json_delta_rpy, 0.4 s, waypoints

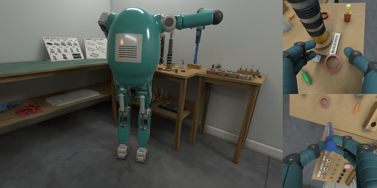R 327 -498 1060, -1 0 -100, 98 -18 0, 12, tips 0 -16 144, 12 11 145, -12 15 146. L 335 -184 854, -12 -83 -55, -95 26 -19, 53, tips 0 36 146, 12 -34 146, -12 -35 147. Base. Camera -1294 -278 1074, 93 16 -32, 18 -98 3

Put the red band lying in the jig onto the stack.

{"right": {"position": {"x": 0.1, "y": 0.2, "z": 0.5}, "grip": 0.00, "thumb": {"thumb_x": 0.0, "thumb_y": 32.9, "thumb_z": -20.0}, "index": {"index_x": 0.0, "index_y": -22.3, "index_z": -11.1}, "middle": {"middle_x": 0.0, "middle_y": -30.2, "middle_z": -16.1}}, "left": {"position": {"x": -0.8, "y": 2.0, "z": -53.3}, "rotation": {"roll": -0.3, "pitch": -0.2, "yaw": -2.0}, "grip": 0.43, "thumb": {"thumb_x": 0.0, "thumb_y": 0.3, "thumb_z": 0.0}, "index": {"index_x": 0.0, "index_y": -0.3, "index_z": 0.0}, "middle": {"middle_x": 0.0, "middle_y": 0.3, "middle_z": 0.0}}}
